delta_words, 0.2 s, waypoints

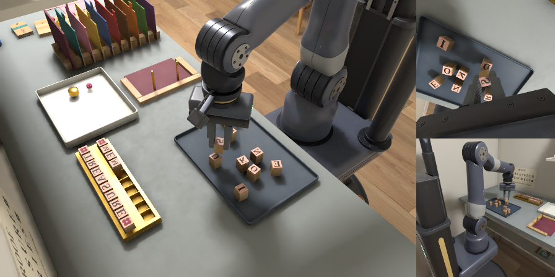R 26 525 473, 0 100 0, -98 0 21, 19. Base. Camera 1390, 0 74 68, 100 0 0

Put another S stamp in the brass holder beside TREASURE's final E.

R left 26 down 1 near 22 cw 24 close 4
